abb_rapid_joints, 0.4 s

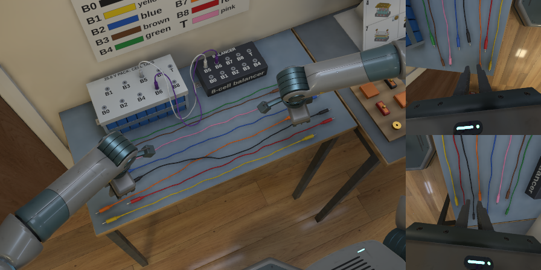R joints 120 38 -114 117 -82 89 -5, 546 -244 78, 10 -28 -96, 97 -18 15, 19. L joints 126 49 -120 119 -83 88 -16, 545 332 96, 12 25 -96, -97 -17 -17, 19. Torso joints 570. Base. Camera 120 213 1101, 42 -16 -89, -40 -92 -3
T_ROB_R: MoveAbsJ [119.8,37.5,-114.1,117.5,-81.6,89.3,-4.6], vmax, fine, tool0;
T_ROB_R: g_MoveTo 19.2;
T_ROB_L: MoveAbsJ [126.4,48.8,-119.9,118.6,-83.4,88.1,-15.6], vmax, fine, tool0;
T_ROB_L: g_MoveTo 19.2;
Set_torso [569.7];
Set_base [0.0,0.0,0.0];

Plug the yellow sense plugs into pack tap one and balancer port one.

T_ROB_R: MoveAbsJ [119.4,33.9,-118.5,123.1,-79.9,97.2,-9.3], vmax, fine, tool0;
T_ROB_L: MoveAbsJ [124.9,45.4,-126.6,124.8,-85.9,96.3,-19.4], vmax, fine, tool0;
Set_base [0.1,0.0,0.0];
